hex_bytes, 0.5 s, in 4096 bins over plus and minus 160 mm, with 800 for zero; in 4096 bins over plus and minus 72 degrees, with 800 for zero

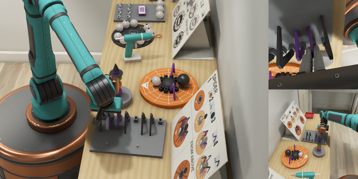R -123 1174 1232, 6 90 43, -99 0 14, 5. Camera 2042, -2 65 76, 100 3 0

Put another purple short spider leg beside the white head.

7667F56FC8097FC81CFFF
